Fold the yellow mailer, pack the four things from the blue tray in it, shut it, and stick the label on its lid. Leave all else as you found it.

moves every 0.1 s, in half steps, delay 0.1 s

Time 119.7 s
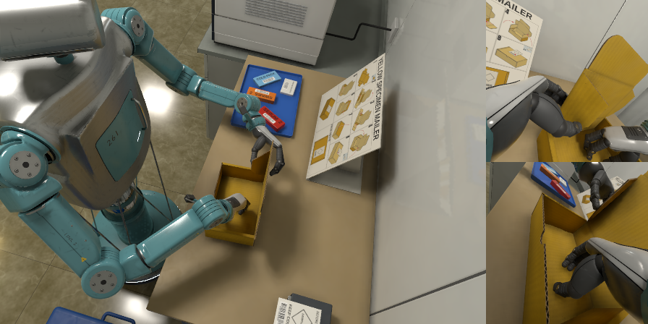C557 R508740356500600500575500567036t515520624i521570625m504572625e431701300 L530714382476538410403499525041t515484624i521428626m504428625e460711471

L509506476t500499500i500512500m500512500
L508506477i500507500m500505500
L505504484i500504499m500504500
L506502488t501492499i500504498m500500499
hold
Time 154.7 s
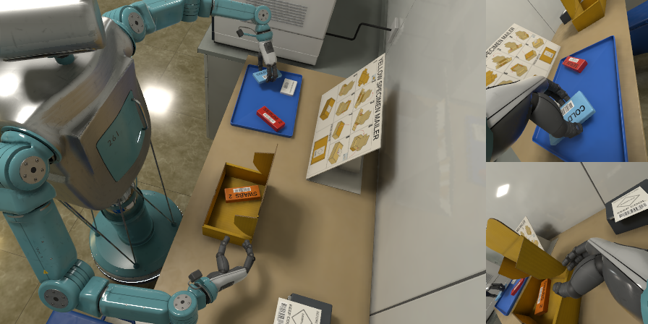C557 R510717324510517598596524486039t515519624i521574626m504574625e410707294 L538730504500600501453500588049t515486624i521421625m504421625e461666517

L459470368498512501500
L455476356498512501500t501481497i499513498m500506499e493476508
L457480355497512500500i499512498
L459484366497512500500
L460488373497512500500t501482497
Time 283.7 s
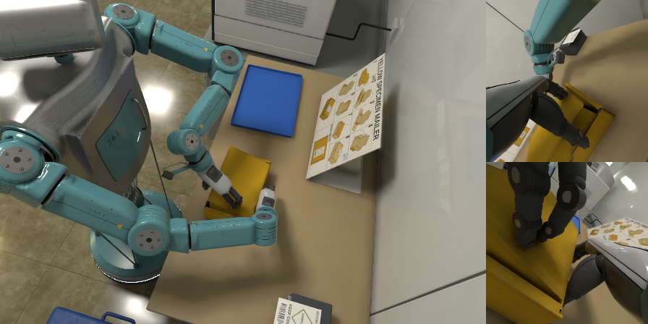C557 R531738362499598520533481593088t515495625i521598625m504599625e457685320 L497720361510599507416504555092t515507624i521401626m504399625e498666440

Li500502500
hold
Li500501500
Li500501500
L497508500503498508500i500501500
R498500501 L496516501506496515500i500501500
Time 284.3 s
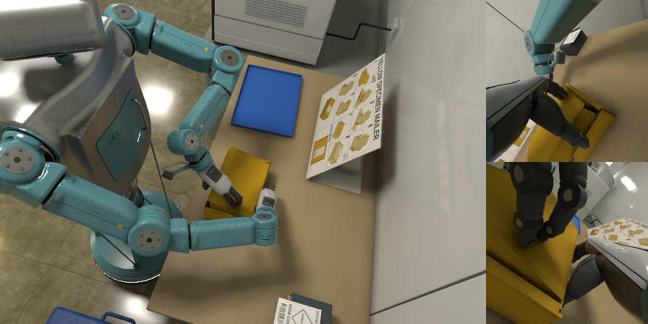C557 R531738362499598520533481593088t515495625i521598625m504599625e457685320 L497720361509599508416504555093t515507624i521400626m504399625e498666440

L496518501508498514500i500501501
Li501502501
R502500499 L497520502505500506500m501502501
R502500499i501500500
R502500499502500499500 Li502503501m501503501
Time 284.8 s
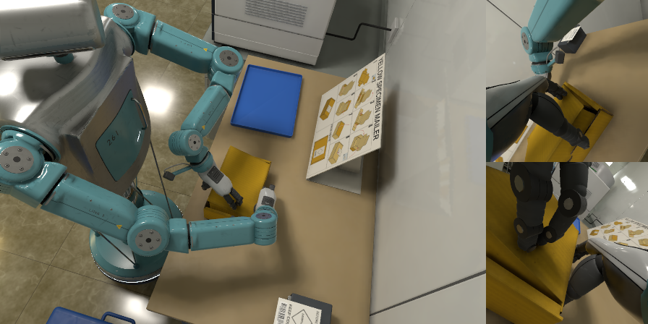C557 R530738362499598520533482593088t515495625i521598625m504599625e457685320 L497720361505599509415499553094t515507624i520398625m503397625e498666439

hold
L498516504504502505500i502504501
L498508504498502497500i503504501
L500500503493502490500m502504501
L498498501495502494500
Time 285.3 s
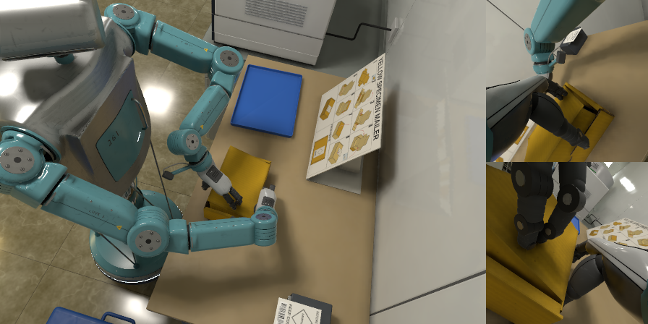C557 R531738362500598520533481592088t515495625i521598625m504599625e457685320 L497720361509599506416504554093t515507624i521399625m504399626e498666440

Lm500499500
L500500500
Li499500500
hold
Li499499500
L500502500i499499500
L498506501504500505500
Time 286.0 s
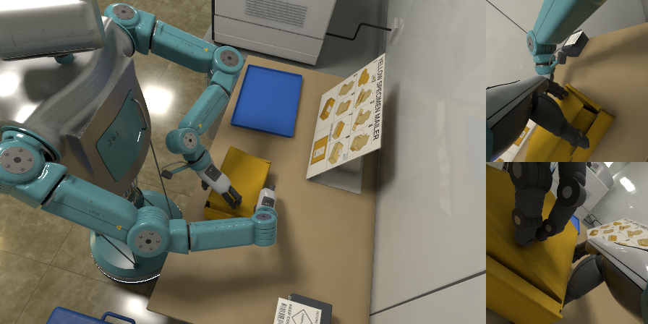C557 R531738362500598520533481592088t515495625i521598625m504599625e457685320 L497720361511599505416506554093t515507624i522400626m504399626e498667441

L497510500507500510500i499499500
L496512501508500511500
R500502500 L497516502508500511500
L497518502
Li501503500
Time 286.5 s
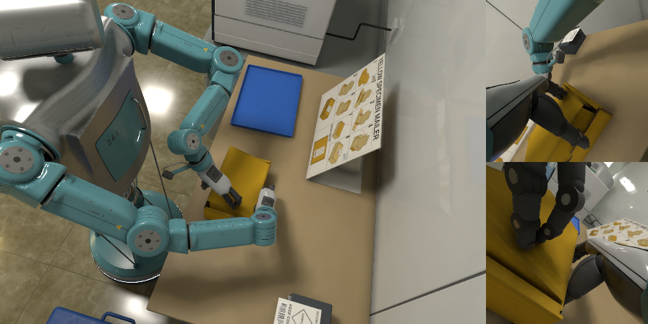C557 R530738362500598520533481592088t515495625i521598625m504599625e457685320 L496720361506599509416500554095t515507624i520397625m503397625e498666440

Lm501502500
hold
L500514503i501504501m501503501
L502506503501500502500
L506498501496500495500m502503502
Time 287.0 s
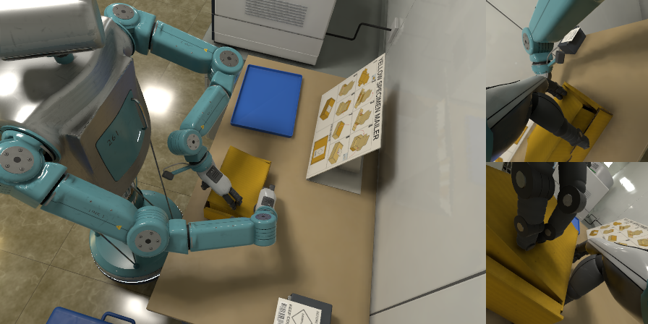C557 R530738362500598521533481592088t515495625i521598625m504599625e457685320 L497720361506599509416500554094t515507624i521398625m504398624e498667440

L506494501494500492500i501504501
L504492499494500492500m500499500e502492503
L503496500496500495500i500499500
Li500497500
L500500500
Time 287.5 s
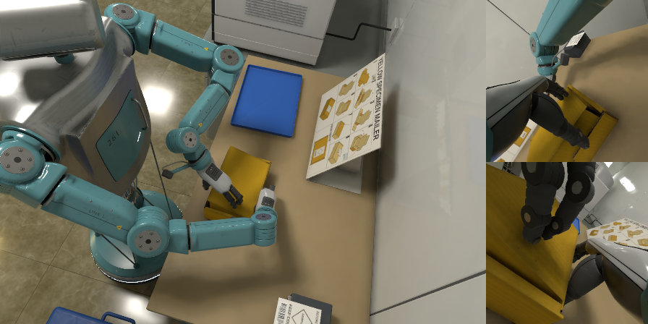C557 R530738362500598520533481592088t515495625i521598625m504599625e457685320 L498719361512599504416508554092t515507624i522401626m505399626e498666441

hold
hold
L497496520488512491500
L494494539475524484500
L495494544471528482500
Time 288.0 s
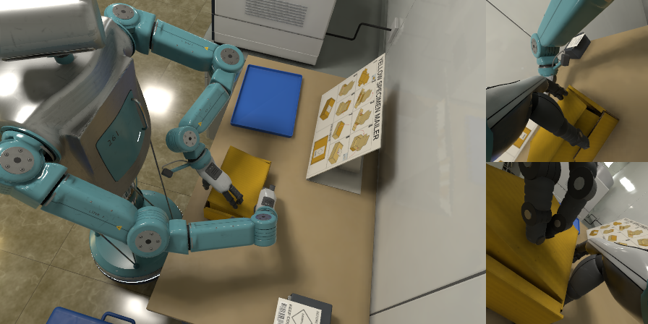C557 R530738362500598521533481592088t515495625i521598625m504599625e457685320 L498718363517599498420515558093t515507624i522399626m504399626e499666450

L497498532472528483500
L500500520476526485500
L504502509482522489500
L512506499489518496500e496494531
L518508491498512501500
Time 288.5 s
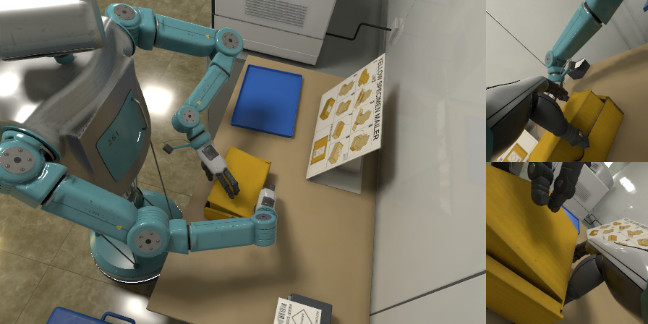C557 R530738362500598521533481592088t515495625i521598625m504599625e457685320 L498717369526593473437538568093t515507624i522399626m504399626e497669466

Ri499500500 L520502490504508505500
L515496494502506506500
L512484496500506507500
L510474497500504507500t498497501
Ri501500500 L510468497499502506500
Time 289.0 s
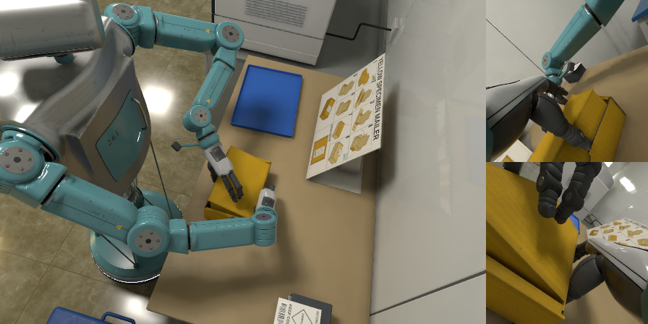C557 R531738362500598520533481592088t515495625i520599625m504599625e457685320 L501717367520594471442535574096t517510624i522399626m504399626e498664468

L509468498498502504500t497496501
L504470502490504500500t496495501
L498474507478504491500t496494501
L490480513470504483500t496494501
L483482518464506479500e466556558
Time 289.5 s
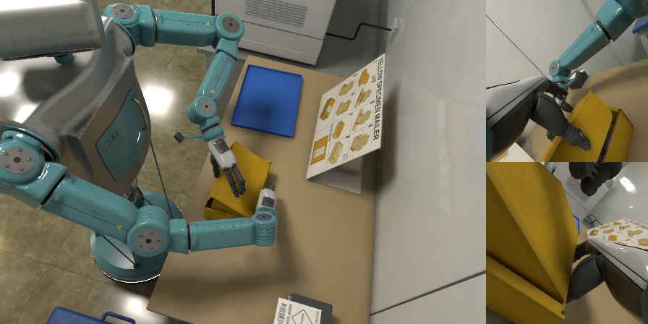C557 R531738362500598521533481592088t515495625i521599625m504599625e457685320 L502709367518591463444540572095t516509624i522399626m504399626e497662473

L477486522460506477500e457562560
Rt500500499i501500500 L472490523460506477500t497496501
L467494520467508482500
L463500518474510489500t498498500
Ri501500501 L459504516483512498500t499500500
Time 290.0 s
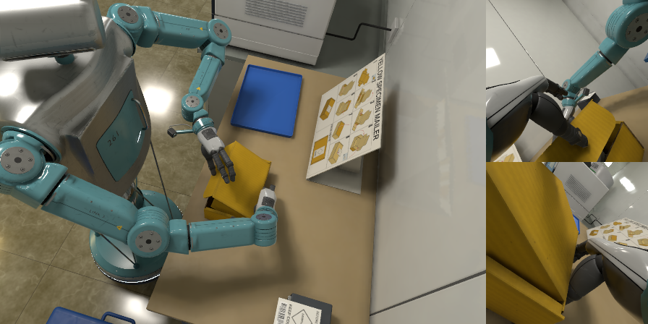C557 R531738362500598521533481592088t515496624i521598625m504599625e457685320 L496704371530570436458570557091t513505625i522399626m504399626e486677487

L458508514492514503500t501502500
Rt500500501 L472506509498510504500t502503500
Ri501499500 Lt502503500
Ri501499500
Lt501502500
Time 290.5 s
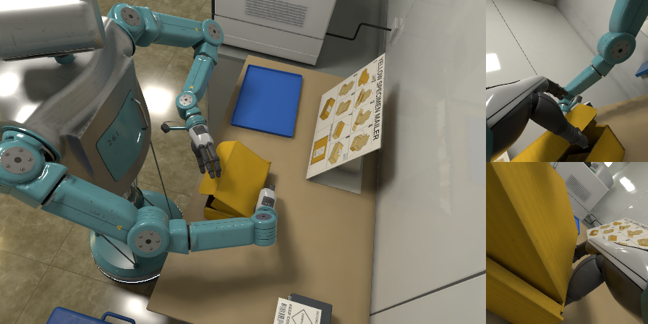C557 R531738362500598521533481592089t515495624i521599626m504599625e457686320 L488705374524565428463574555092t514506625i522399626m504399626e481680492

R500500500 L495500504501500504500t501504499i499497499m500497500
L477498522505504524500t501505499i500496499m500495500
Ri500499500 L457498542510508543500i500496499e497450540
Ri500499499 L452498549512510553500
L457500542512510556500
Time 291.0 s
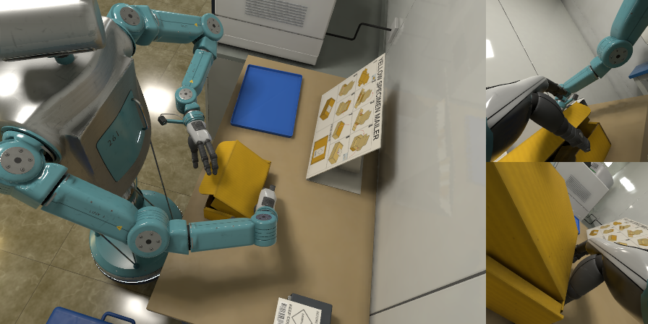C557 R531738362500598521533481592088t515495625i522598626m504599625e457685320 L482705378511571430453565559096t515511623i521396625m504395626e480675497

Ri500500499 L461506534501504554500
Ri500501500 L466516531490498553500
Ri499501500 L470526527484494552500
L475534524481492552500
L484538515479492548500
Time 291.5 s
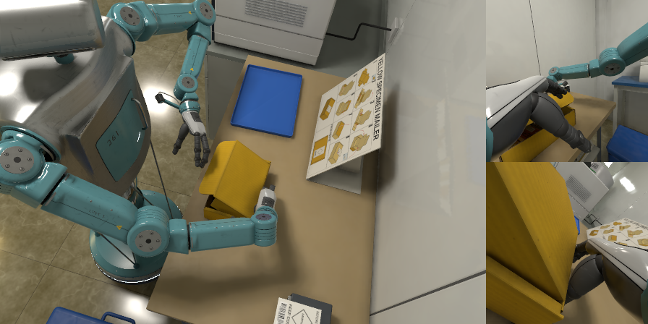C557 R531738362500598521533481592088t515495625i521598625m504599625e457685320 L471708388474564428428537559096t515512623i521394624m504394626e472672507

Ri500501500 L490538510480490543500e437554512
L495534504480490537500
L498532501480490530500
L498532501481490524500
L500532503482488523500
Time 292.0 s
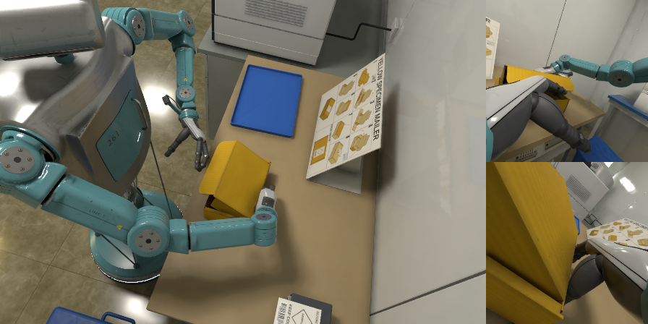C557 R531738362500598521533481592088t515495625i521599625m504599625e457685320 L468717389461534415413516546096t515512623i521394624m504394626e446692509

L504532502479484528500e385566466
L510532500475480534500e392560453
L531522492480484527500
L553508480492488516500
L558494477502494509500
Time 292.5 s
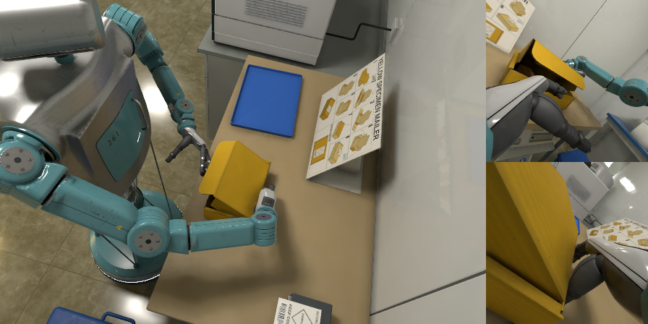C557 R530738362500598520533481592088t515495625i521599625m504599625e457685320 L472723388468509406405501533096t515512623i521394624m504394626e429706499

L547486482509498506500
L527490492510500503500
hold
hold
hold
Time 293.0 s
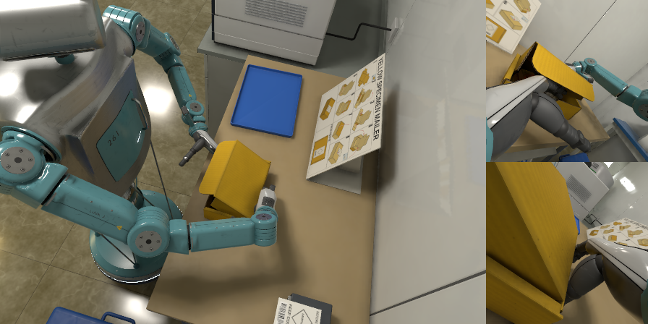C557 R531738362500598520533481592088t515495625i521599625m504599625e457685320 L481721385469512406405496531096t515512623i521394624m504394626e441702501

hold
hold
hold
L500498500
hold
L500500500
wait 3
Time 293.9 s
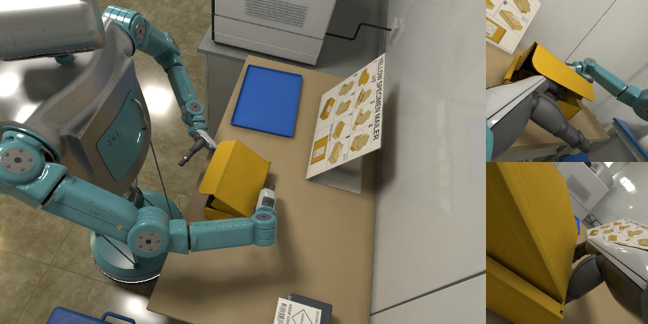C557 R531738362500598520533481592088t515495625i521599625m504599625e457685320 L480721385469512406405496531096t515512623i521394624m504394626e442702501

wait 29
L507494492513500500500
L514490489527502502500e618430517
L520492493534502502500e623416508
L511500494540504497500e608420494
L504504495541504492500e592430483
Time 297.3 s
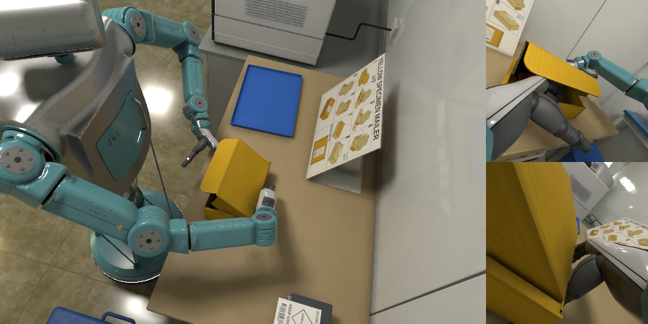C557 R531738362500598520533481592088t515495625i521599625m504599625e457685320 L483721383467533411405489531096t515512623i522394624m504394626e465687502

L499510496542504489500
L500512493543506488500
L500514493542506486500
L498516494541506484500
L495516494540506483500
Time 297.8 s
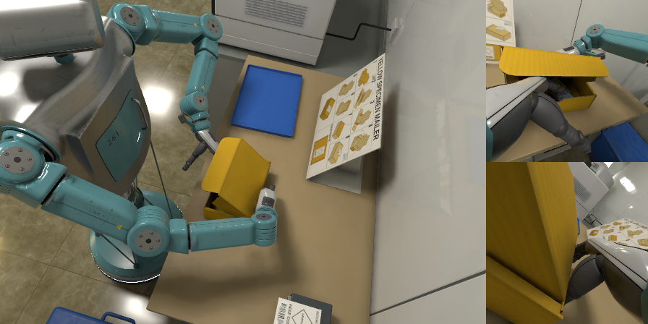C557 R531738362500598520533481592088t515495625i521599625m504599625e457685320 L483726383470567432405488530096t515512623i522394624m504394626e482677493

L495518494541506482500
L497518492541504482500e542492433
L497518492538504481500e538494427
L495520494538504481500e532498423
L495522494540502483500e526502418
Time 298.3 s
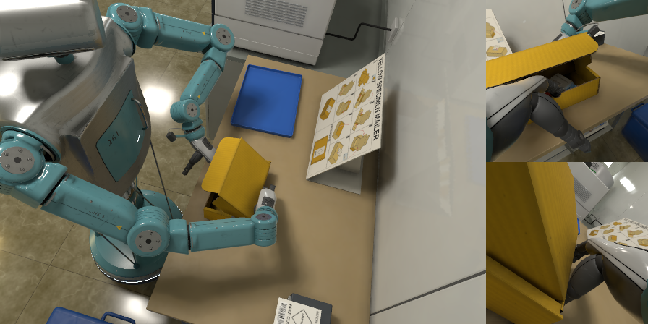C557 R531738362500598520533481592088t515495625i521599625m504599625e457685320 L483731382480589460405493531096t515512623i522394624m504394626e490675480

L495524494540502483500e520504413
L496518495534502485500i499501500
L496510498
hold
hold
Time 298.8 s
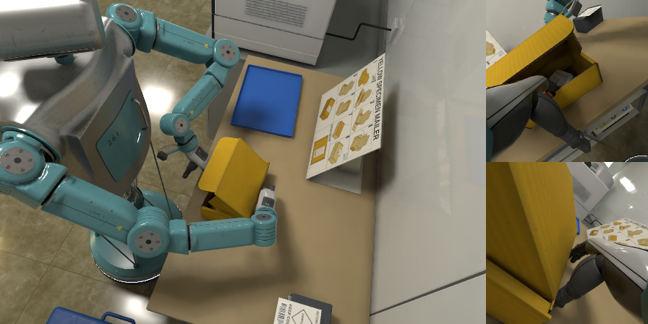C557 R531738362500598520533481592088t515495625i521599625m504599625e457685320 L482736382491598485405496531096t515512623i521394624m504394626e495676462

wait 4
Li501500500
Li501501500
Li501502500
Li500500501
hold
Li500498500
hold
hold
hold
Li499502501
hold
hold
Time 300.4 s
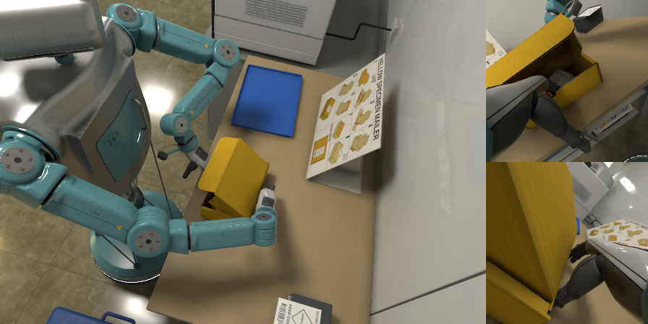C557 R531738362500598520533481592088t515495625i521599625m504599625e457685320 L482736382491598484405496530096t515512623i521393624m504394626e495676462

hold
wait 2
R499500498
R492500496500504500500 L496492498505496504500
R483500490500506500500 L495484496509492508500
R479502486500508500500 L493478498511490512500i500499500
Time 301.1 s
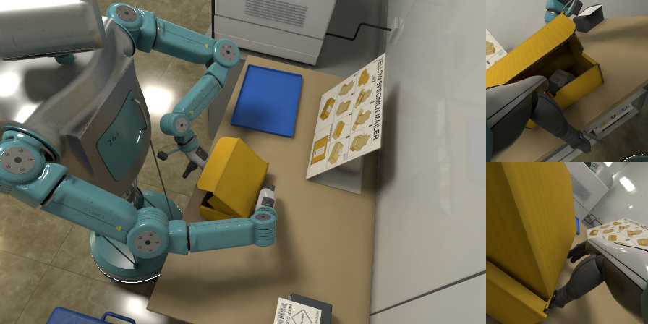C557 R530738362500598520534481592088t515495625i521599625m504599625e456687319 L482735382490598486405494529096t515512623i521395625m504394626e495676461

R482500489500508500500 L497480502511490512500
R488500494 L502486509509492508500
L505494514506494505500
L506498515
L506500515
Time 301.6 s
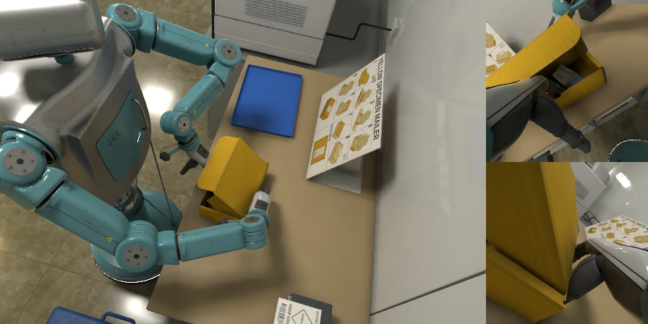C557 R526738359501598520538481590088t515495625i521599625m504599625e450691313 L481731384482598493404484521096t515512623i521394624m504394626e496674459

L507500512499500496500
L506500508498500494500
L508502504500500493500
L511504502500500493500
L513506498498500491500
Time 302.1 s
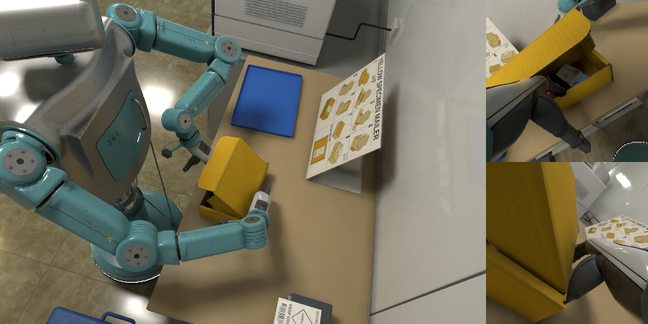C557 R526738359501598520538481590088t515495625i521599625m504599625e450691313 L483731386486599492403487521096t515512623i521394624m504394626e496674462

L513506498497500492500
L509504498
Le502494499
hold
hold
